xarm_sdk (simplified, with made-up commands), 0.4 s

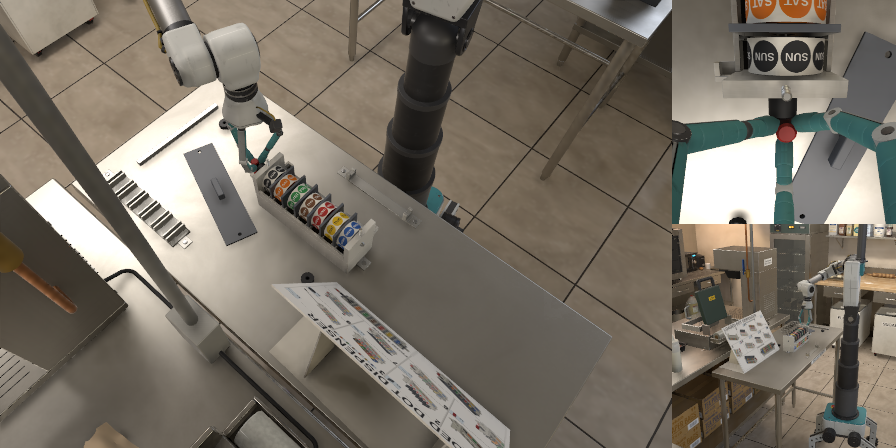R 352 -236 89, 4 2 -100, 75 -66 1, 10, tips 0 -10 198, 11 7 198, -9 6 199. Base. Camera 841 220 998, -43 -23 -88, -49 87 1
arm.set_servo_cartesian([351.5, -236.3, 89.1, 179.3, -2.2, 48.8])
arm.set_gripper_position(49)
arm.move_thumb(0.0, -10.1, 197.5)
arm.move_index(11.2, 7.0, 198.4)
arm.move_middle(-9.4, 5.6, 198.5)
base.move(0.0, 0.0, 0.0)

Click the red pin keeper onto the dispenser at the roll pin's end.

arm.set_servo_cartesian([352.1, -236.6, 80.7, 179.3, -2.3, 48.8])
arm.set_gripper_position(216)
arm.move_thumb(0.0, 19.1, 184.7)
arm.move_index(-28.8, -17.0, 174.3)
arm.move_middle(29.1, -16.2, 176.1)
base.move(0.0, -0.2, 0.0)
